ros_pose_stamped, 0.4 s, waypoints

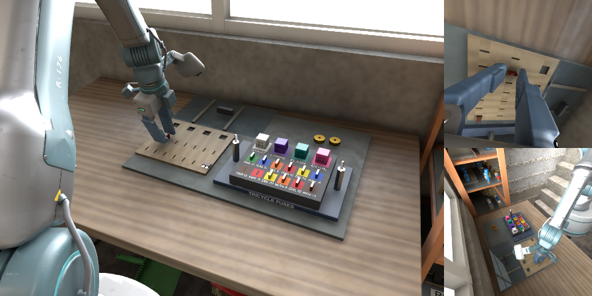R 589 234 40, 19 0 -98, 98 -1 19, 23. Base. Camera -29 -254 559, 71 37 -60, 44 -90 -4
pose: {position: {x: 0.5893, y: 0.2345, z: 0.0400}, orientation: {x: 0.708, y: 0.700, z: 0.068, w: 0.067}}
gripper: {position: 0.0232}
base: {forward: 0.0000, left: 0.0000, turn_left: 0.000}

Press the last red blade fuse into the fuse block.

pose: {position: {x: 0.5888, y: 0.2343, z: 0.0306}, orientation: {x: 0.707, y: 0.700, z: 0.067, w: 0.069}}
base: {forward: 0.0001, left: -0.0001, turn_left: 0.000}
